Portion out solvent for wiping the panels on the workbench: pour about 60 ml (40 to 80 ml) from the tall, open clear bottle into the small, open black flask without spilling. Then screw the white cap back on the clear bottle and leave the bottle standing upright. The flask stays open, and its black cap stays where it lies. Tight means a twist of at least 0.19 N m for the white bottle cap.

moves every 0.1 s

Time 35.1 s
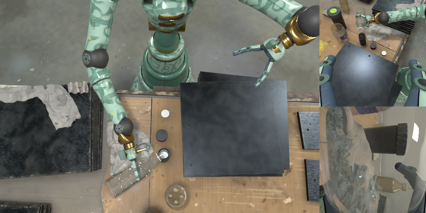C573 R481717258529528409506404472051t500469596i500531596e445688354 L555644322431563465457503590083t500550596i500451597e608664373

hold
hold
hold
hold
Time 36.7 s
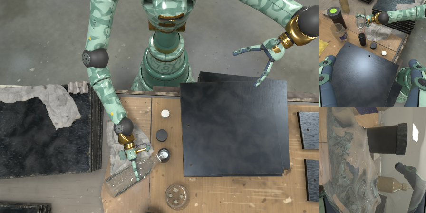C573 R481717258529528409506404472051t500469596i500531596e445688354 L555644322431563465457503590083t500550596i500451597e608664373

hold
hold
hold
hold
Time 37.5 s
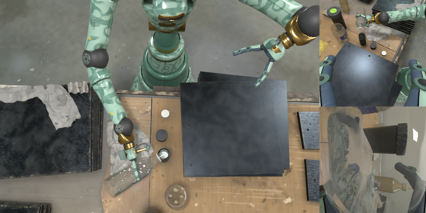C573 R481717258529528409506404472051t500469596i500531596e445688354 L555644322431563465457503590083t500550596i500451597e608664373

hold
hold
hold
hold
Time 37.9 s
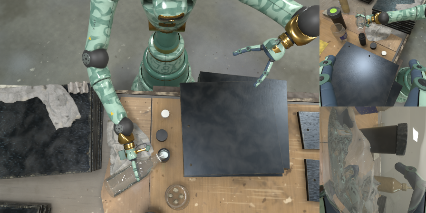C573 R481717258529528409506404472051t500469596i500531596e445688354 L555644322431563465457503590083t500550596i500451597e608664373

hold
hold
hold
hold
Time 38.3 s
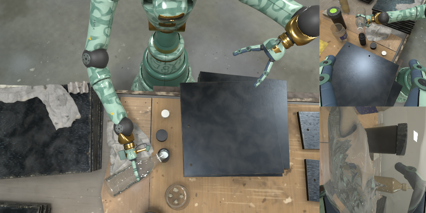C573 R481717258529528409506404472051t500469596i500531596e445688354 L555644322431563465457503590083t500550596i500451597e608664373

hold
hold
hold
hold
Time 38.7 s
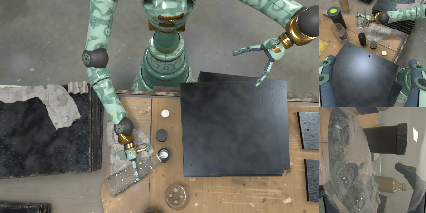C573 R481717258529528409506404472051t500469596i500531596e445688354 L555644322431563465457503590083t500550596i500451597e608664373

hold
hold
hold
hold
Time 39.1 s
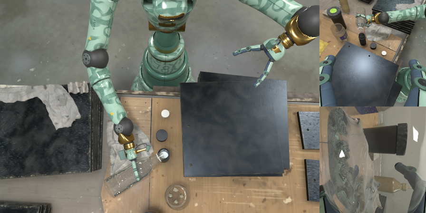C573 R481717258529528409506404472051t500469596i500531596e445688354 L555644322431563465457503590083t500550596i500451597e608664373

hold
hold
hold
hold
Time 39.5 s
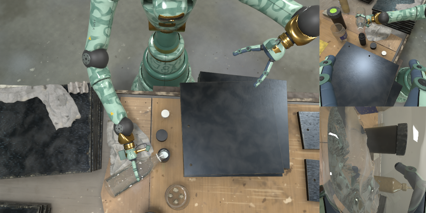C573 R481717258529528409506404472051t500469596i500531596e445688354 L555644322431563465457503590083t500550596i500451597e608664373

hold
hold
hold
hold
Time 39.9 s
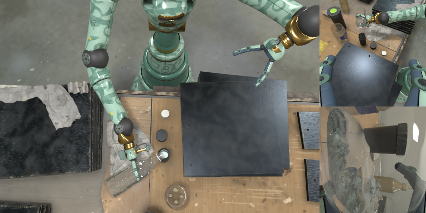C573 R481717258529528409506404472051t500469596i500531596e445688354 L555644322431563465457503590083t500550596i500451597e608664373

hold
hold
hold
hold
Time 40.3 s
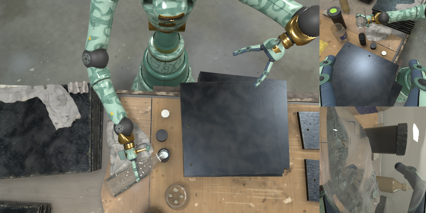C573 R481717258529528409506404472051t500469596i500531596e445688354 L555644322431563465457503590083t500550596i500451597e608664373

hold
hold
hold
hold
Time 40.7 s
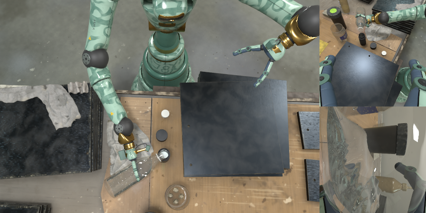C573 R481717258529528409506404472051t500469596i500531596e445688354 L555644322431563465457503590083t500550596i500451597e608664373

hold
hold
hold
hold
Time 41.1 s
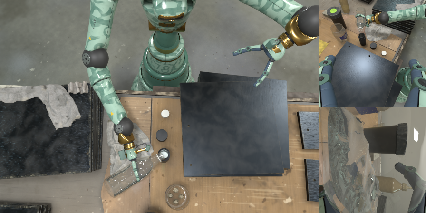C573 R481717258529528409506404472051t500469596i500531596e445688354 L555644322431563465457503590083t500550596i500451597e608664373

hold
R500498502502500498500 Lt500494500i500508500
R501498502504500495500 Lt500489501i500510501
R501497502505500492500 Lt500488503i500518504
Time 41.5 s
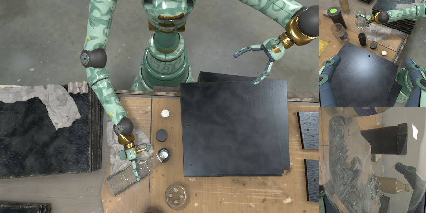C573 R482717259530530410501405468051t500469596i500531596e444686353 L555644322431563465457503590072t500542597i500459598e608664373

R501497503507500489500 Lt500499499i500502499
R500493503509500487500 Lt500500499i500501499
R500490503510500485500
R499488505511500485500 Lt500498499i500500499
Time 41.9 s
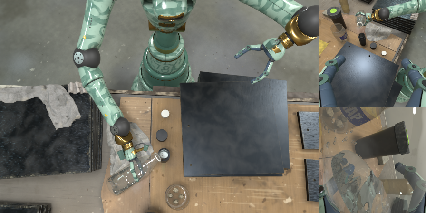C573 R482715259536535414484411457051t500469596i500531596e440681351 L555644322431563465457503590067t500540597i500462597e608664373

R498487509510500485500 L498501502t500491501i500514500
R497485519509501484500 L494507502501500498500t500474498i500538492
R496483529509503484500 L489515501502500495500t500493500i500509500
R495482536509504485500 L482524500504499492500t500507499i500488500
